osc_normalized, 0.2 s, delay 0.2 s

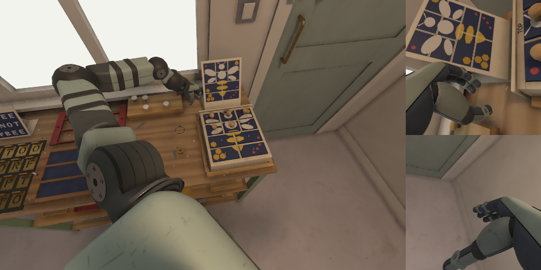R 429 -356 359, 0 0 -100, 100 0 0, 81, tips 13 -10 103, 18 89 104, 3 90 105, -11 90 102. L 446 482 126, -2 1 -100, -98 -18 2, 31, tips 13 -17 104, 20 -61 105, 5 -61 105, -9 -34 55. Base. Head 47 58. Camera 100 52 716, 36 38 -85, 73 -69 0

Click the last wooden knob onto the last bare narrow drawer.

[0.002, -0.001, -0.001, 0.000, 0.000, 0.000, -1.00, 0.000, 0.000, 0.000, 0.000, 0.000, 0.000, 0.000, 0.000, 0.000, 0.000, 0.000, 0.000, 0.043, 0.270, 0.001, 0.001, -0.002, 0.155, 0.21, 0.000, 0.000, 0.000, 0.000, 0.000, 0.000, 0.000, 0.000, 0.000, 0.000, 0.000, 0.000, 0.000, 0.000, 0.000, 0.000, 0.000]
